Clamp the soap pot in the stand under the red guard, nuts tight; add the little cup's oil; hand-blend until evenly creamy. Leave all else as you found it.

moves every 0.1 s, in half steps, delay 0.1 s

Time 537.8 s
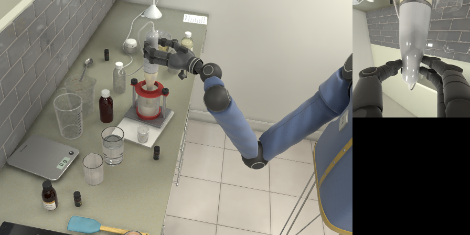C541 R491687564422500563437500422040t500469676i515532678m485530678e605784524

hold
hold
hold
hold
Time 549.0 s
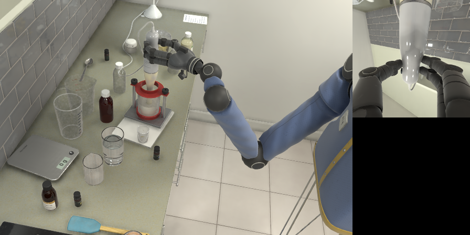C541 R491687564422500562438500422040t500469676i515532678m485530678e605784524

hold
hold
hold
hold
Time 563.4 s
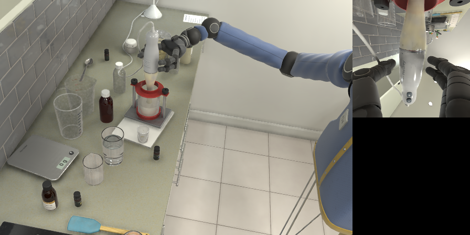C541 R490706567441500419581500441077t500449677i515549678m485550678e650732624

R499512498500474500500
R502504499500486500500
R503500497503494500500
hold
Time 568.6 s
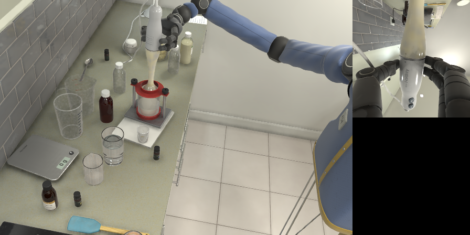C541 R491685568458500409591501458051t500464676i515537678m485537678e635718629

R501488492503500500500
R499486493503500500500
R501478494
R502472496502500499500
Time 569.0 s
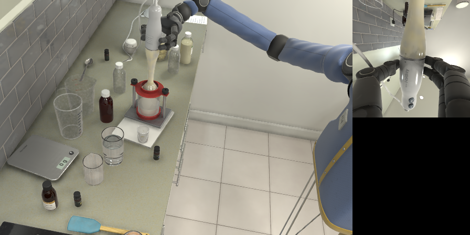C541 R490683567458502409591502458051t500464676i515537678m485537678e634716629

R502468496
R502466496
R505464496
R505464496
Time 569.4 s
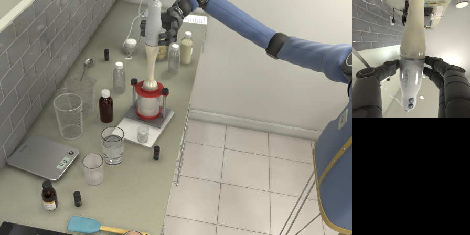C541 R490678567458502409591501458051t500464676i515537678m485537678e633714629

R503464497
R502466496
R502476496
hold
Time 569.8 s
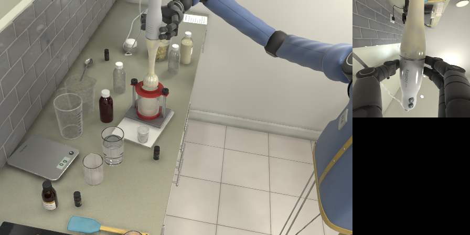C541 R490672567458502409591501458051t500464676i515537678m485537678e631712630

hold
hold
R494482492502502499500
R483470485503506495500
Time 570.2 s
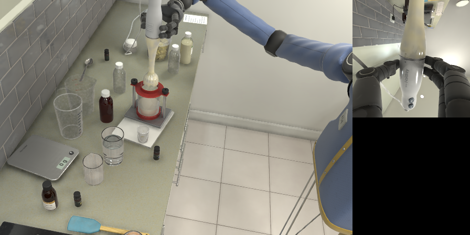C541 R490671567458502409591501458051t500464676i515537678m485537678e631712630

R456468471506512485500
R433476459507518474500
R422484455510522468500
R422490458510522468500
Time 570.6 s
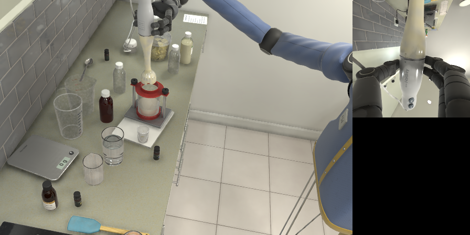C541 R481667562452510413587493451051t500464676i515537678m485537678e622708628

R427492467510522468500
R430496474510524468500
R435502480510524468500
R440510486510524468500
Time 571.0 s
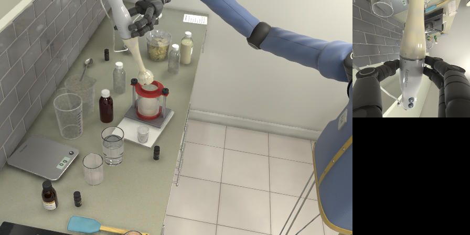C541 R465667556443528423575478437051t500464676i515537678m485537678e606700625

R447516494510524468500e450440489
R454520504510524468500e467422501
R463526515510522468500e475414504
R472532523510522468500e481412505
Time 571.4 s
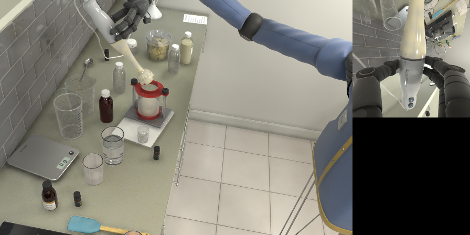C541 R452672555441547435557467425051t500463676i515537678m485537678e595687622

R478536533512524470500e485416504
R484536541512524470500e486416501
R495538548510522468500e486418498
R501542553510522468500e487422497
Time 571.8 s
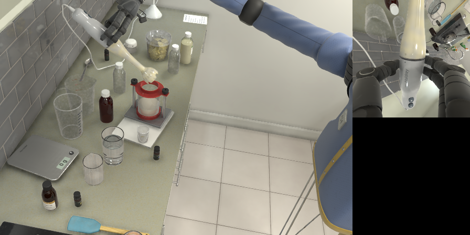C541 R446681562444565448536462415051t500463676i515537678m485537678e592669623

R509544562510522468500e492424496
R518544570512522470500e496422495
R525544575512522470500e497418493
R532544577512522470500e493420488
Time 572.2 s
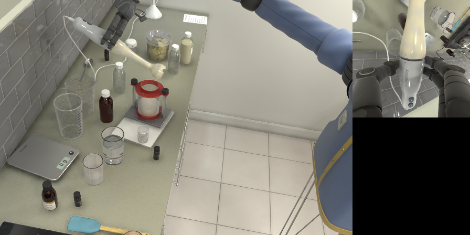C541 R447693576454580461513463408051t500463676i515537678m485537678e591653623

R537542578512522470500e490428485
R542542581510520471500e492430483
R547544583510520471500e489434480
R549542584510520471500e481438474
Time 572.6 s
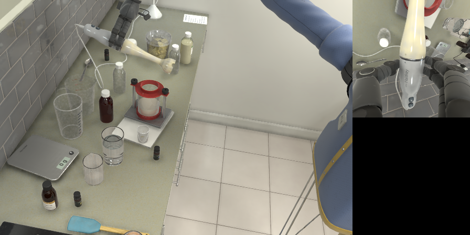C541 R455704594468591473491469405051t500463676i515537678m485537678e592637621

R551540579511518473500e479442471
R554538580510518474500e475450469
R557538580510518474500e471462467
R556540576510518474500e462480466
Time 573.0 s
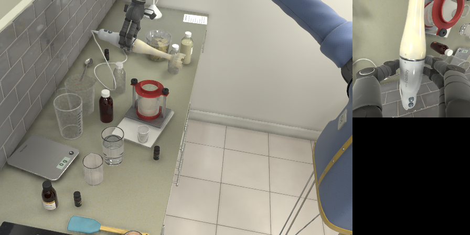C541 R466715612484597482473478406051t500463676i515537678m485537678e590625617

R547552562508514478500e460508473
R535566544507510484500e463532483
R520588522505506491500e471548493
R507598505
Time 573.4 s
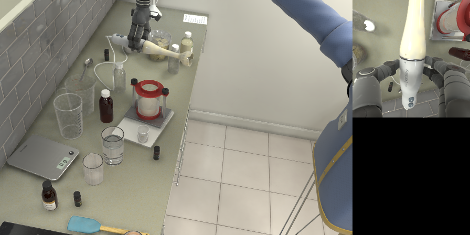C541 R476727627498599488460488409051t500463676i515537678m485537678e585624613

R505604496
R503598495
R502584496
R502568496
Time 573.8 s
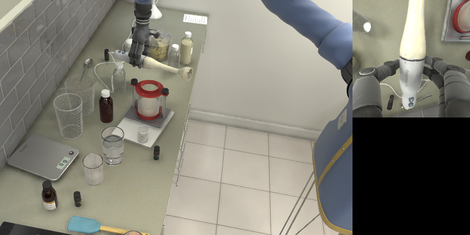C541 R476749628500599489459490409051t500463676i515537678m485537678e583635614

R502550496
R503536495
R502522496
R503512497
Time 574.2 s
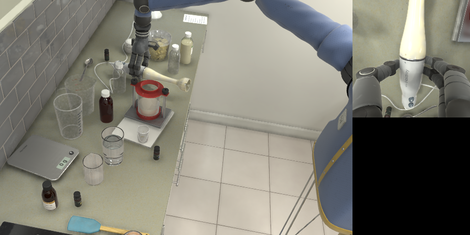C541 R476763628500599489459490409051t500464676i515537678m485537678e581643615

R503502497
hold
R502492496
hold
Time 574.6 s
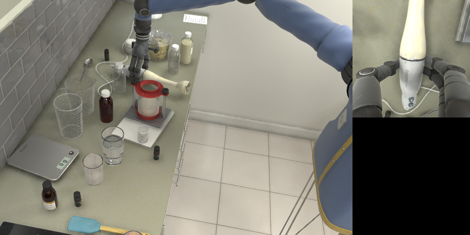C541 R476766628499599489459489409051t500464676i515537678m485537678e581645615

hold
hold
R503494497
R503498497
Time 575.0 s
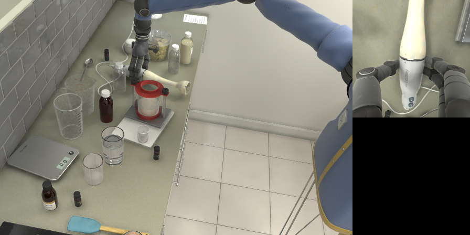C541 R476766628499599489459489409051t500464676i515537678m485537678e581645615

R503502497
R503502497
R503502497
R502502499
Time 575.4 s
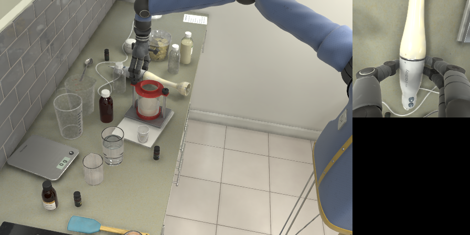C541 R476767628499599489459489409051t500464676i515537678m485537678e581646615

R502502499
R502502496
R503502497
R503492497
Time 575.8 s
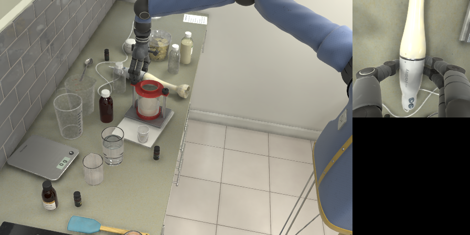C541 R476769628499599489459489409051t500464676i515537678m485537678e581647615

hold
hold
hold
hold
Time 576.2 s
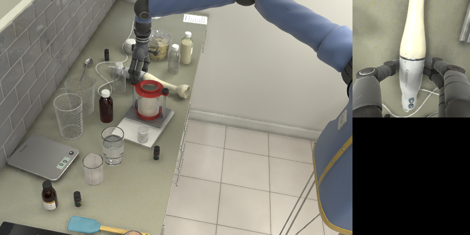C541 R476769628499599489459489409051t500464676i515537678m485537678e581647615

hold
hold
hold
R503494497
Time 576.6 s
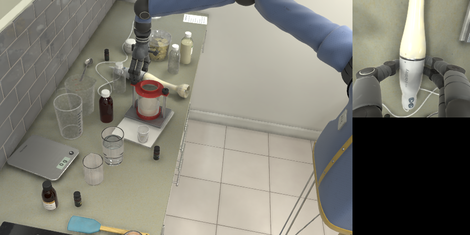C541 R476769628499599489459489409051t500464676i515537678m485537678e581647615

R503498497
R503500497
R503492497
hold
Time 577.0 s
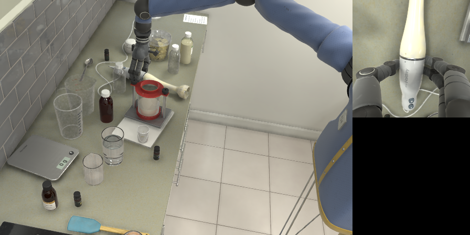C541 R476769628499599489459489409051t500464676i515537678m485537678e581647615

hold
hold
hold
hold
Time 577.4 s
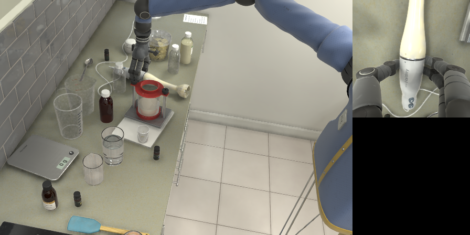C541 R476769628499599489459489409051t500464676i515537678m485537678e581647615

R502496496t500528491i500478495m500478495
Rt500513497i500490498m500490498
Rt500499500i500501500m500501500
Rt500498500i500502500m500502500
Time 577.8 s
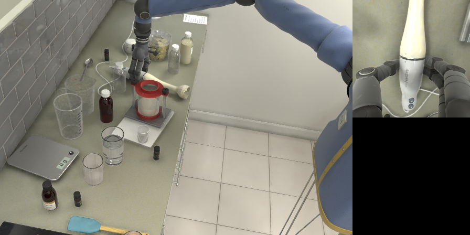C541 R476769627499599489459489409051t500463676i515538678m485537678e581647615

Rt500497500i500503500m500503500
Rt500497500i500503500m500503500
Rt500493500i500506500m500506500
Ri500505500m500504500
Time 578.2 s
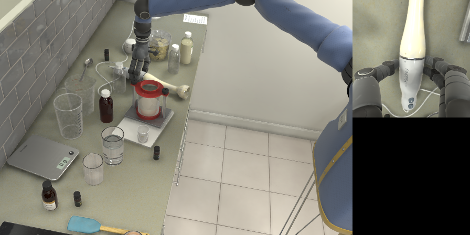C541 R476769627499599489459489409058t500460676i515540678m485540678e581647615

Rm500503500
Ri500501500
hold
R502492499
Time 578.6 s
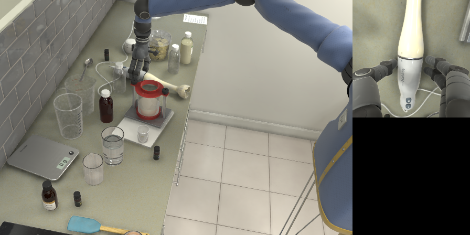C541 R476769627499599489459489409068t500454676i515545678m485544678e581647615

R503486500
R503478500
R503470500
R503458500
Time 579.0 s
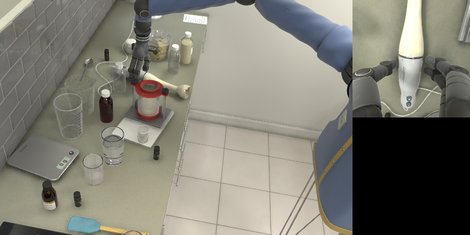C541 R476767628499599489459489409068t500454676i515545678m485544678e581646615

R504448502
R504434502
R503420503
R502404506
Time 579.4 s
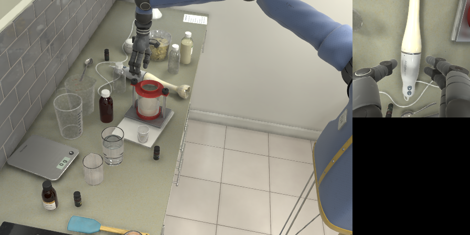C541 R477757629499599489459489409068t500454676i515545678m485544678e583641615

R503392507e491452482
R505402506e486456480
R504424505e484470480
R503456503
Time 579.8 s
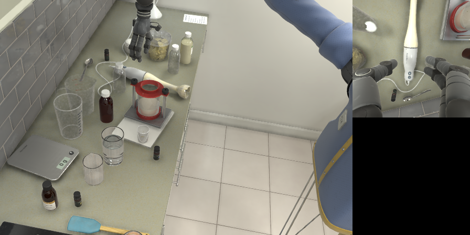C541 R477737631498599489459489409068t500454676i515545678m485544678e585630615

R503482500
hold
R503498497
hold
